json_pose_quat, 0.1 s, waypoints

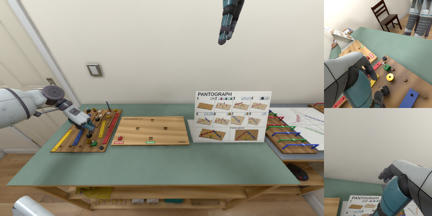R 689 -14 528, 0 0 -100, 99 -11 0, 119, tips 21 -14 152, 30 130 154, 6 130 155. L 441 591 53, 2 0 -100, -9 100 0, 19, tips 24 -30 133, 26 -85 136, 9 -54 93. Base. Camera 210 30 570, 73 27 -63, 35 -94 0
{"right": {"position": [0.689, -0.014, 0.528], "rotation": [0.001, 0.745, 0.667, -0.001], "gripper": 0.119, "thumb": [0.021, -0.014, 0.152], "index": [0.030, 0.130, 0.154], "middle": [0.006, 0.130, 0.155]}, "left": {"position": [0.441, 0.591, 0.053], "rotation": [0.008, -0.046, 0.999, -0.001], "gripper": 0.019, "thumb": [0.024, -0.030, 0.133], "index": [0.026, -0.085, 0.136], "middle": [0.009, -0.054, 0.093]}, "base": [0.000, 0.000, 0.000]}

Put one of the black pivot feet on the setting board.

{"right": {"position": [0.689, -0.013, 0.528], "rotation": [0.001, 0.743, 0.670, 0.000]}, "left": {"position": [0.437, 0.592, 0.023], "rotation": [0.008, -0.053, 0.999, 0.000], "middle": [0.009, -0.054, 0.092]}}
